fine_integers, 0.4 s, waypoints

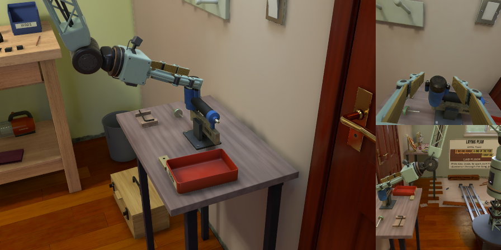R 975 412 198, 93 1 -38, 1 -100 1, 95. Base. Camera 538 -681 672, 32 81 -48, 92 -38 -3
97543,41207,19754,-26057,-246,-17515,9494,0,0,0

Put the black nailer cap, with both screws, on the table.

97627,41097,19101,-27080,-398,-15697,7789,-11,7,3
